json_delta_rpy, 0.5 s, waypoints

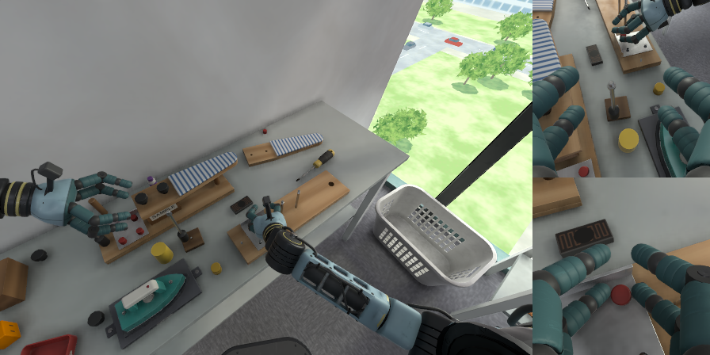R 487 -50 861, 81 12 -58, 15 -99 0, 15, tips 19 -16 131, 19 16 131, -19 17 131, -19 -18 131. L 433 249 1055, 15 -83 -53, -98 -17 0, 64, tips 19 40 131, 19 -40 131, -19 -40 131, -19 41 131. Base. Head -8 51. Camera 128 -9 1469, 62 -9 -78, -15 -99 0

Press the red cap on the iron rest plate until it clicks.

{"right": {"position": {"x": -1.2, "y": 0.2, "z": 4.6}, "grip": 0.10, "thumb": {"thumb_x": 0.0, "thumb_y": 3.9, "thumb_z": 0.1}, "index": {"index_x": 0.0, "index_y": -2.9, "index_z": 0.2}, "middle": {"middle_x": 0.0, "middle_y": -3.3, "middle_z": 0.0}, "ring": {"ring_x": 0.0, "ring_y": 5.2, "ring_z": 0.1}}, "left": {"position": {"x": -0.4, "y": 0.2, "z": 0.3}, "thumb": {"thumb_x": 0.0, "thumb_y": 0.2, "thumb_z": -0.1}, "index": {"index_x": 0.0, "index_y": -0.4, "index_z": -0.1}, "middle": {"middle_x": 0.0, "middle_y": -0.4, "middle_z": -0.1}, "ring": {"ring_x": 0.0, "ring_y": -0.4, "ring_z": -0.5}}, "base": {"forward": -0.3, "left": 0.1, "turn_left": 0.0}}
